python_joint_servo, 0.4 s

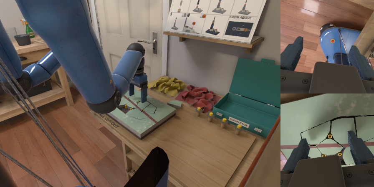R joints -23 15 89 1 -103 32, 489 -42 877, 0 1 -100, -15 -99 -1, 81. L joints 8 -3 117 0 -114 -8, 400 260 911, 0 0 -100, 0 -100 0, 94. Torso joints 741. Base. Camera -60 -523 1318, 66 56 -50, 63 -78 -4
right.servo_j([-0.397, 0.254, 1.550, 0.010, -1.805, 0.551])
right.gripper.move(0.081)
left.servo_j([0.138, -0.054, 2.039, 0.000, -1.985, -0.138])
left.gripper.move(0.094)
torso.move(0.741)
base.move(0.000, 0.000, 0.000)

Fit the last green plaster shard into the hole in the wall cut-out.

right.servo_j([-0.182, 0.383, 1.361, 0.005, -1.745, 0.031])
